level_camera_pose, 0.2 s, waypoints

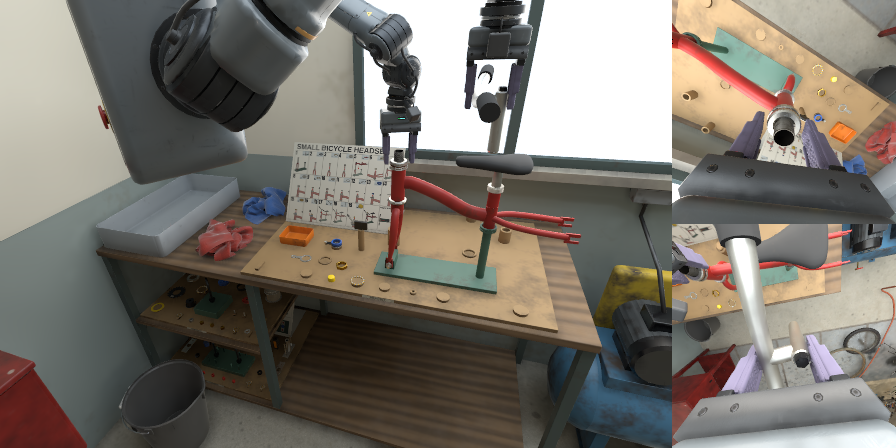R 274 159 695, 0 100 0, 95 0 -33, 61. L 144 335 899, 0 100 0, -100 0 1, 54. Base. Camera 698, -3 50 86, 100 6 0
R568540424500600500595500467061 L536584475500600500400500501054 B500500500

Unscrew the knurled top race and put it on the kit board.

R569539424500600500595500468051 L536584475500600500410500543054
